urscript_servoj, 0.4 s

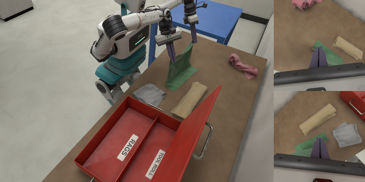R joints 144 15 -105 109 117 -77 131, 392 -16 210, 40 -2 -92, -64 -72 -26, 2. L joints 123 61 -85 124 102 -96 -77, 410 234 210, 41 -3 -91, 56 -78 28, 2. Torso joints 286. Base. Camera 704 -803 904, -38 53 -76, 81 59 1
servoj([2.5154, 0.2542, -1.8300, 1.9020, 2.0353, -1.3413, 2.2788]) # right
rq_move(250) # right
servoj([2.1467, 1.0599, -1.4817, 2.1672, 1.7757, -1.6823, -1.3405]) # left
rq_move(252) # left
set_torso([0.286])
set_base([0.000, 0.000, 0.0000])

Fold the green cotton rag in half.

servoj([2.4810, 0.2571, -1.8065, 1.9582, 2.0988, -1.3328, 2.3221]) # right
rq_move(253) # right
servoj([2.1583, 1.0971, -1.5195, 2.2353, 1.8585, -1.6942, -1.3043]) # left
set_torso([0.285])
set_base([0.000, 0.000, 0.0003])
